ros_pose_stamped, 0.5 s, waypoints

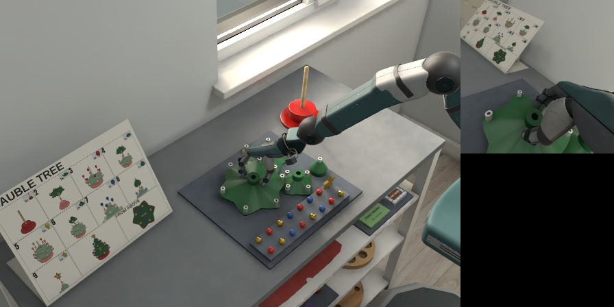R 582 368 69, 3 30 -95, 97 24 10, 47, tips 15 16 124, 24 78 126, 7 78 125. Camera -146 1190 1195, 52 -52 -68, -71 -71 0
pose: {position: {x: 0.5824, y: 0.3678, z: 0.0695}, orientation: {x: -0.602, y: -0.783, z: -0.129, w: 0.083}}
gripper: {position: 0.0472}
thumb: {thumb_x: 0.0152, thumb_y: 0.0158, thumb_z: 0.1243}
index: {index_x: 0.0237, index_y: 0.0781, index_z: 0.1255}
middle: {middle_x: 0.0066, middle_y: 0.0780, middle_z: 0.1252}

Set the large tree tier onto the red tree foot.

pose: {position: {x: 0.5824, y: 0.3678, z: 0.0695}, orientation: {x: -0.602, y: -0.784, z: -0.129, w: 0.084}}
gripper: {position: 0.0287}
thumb: {thumb_x: 0.0153, thumb_y: 0.0248, thumb_z: 0.1243}
index: {index_x: 0.0237, index_y: 0.0680, index_z: 0.1255}
middle: {middle_x: 0.0066, middle_y: 0.0679, middle_z: 0.1252}
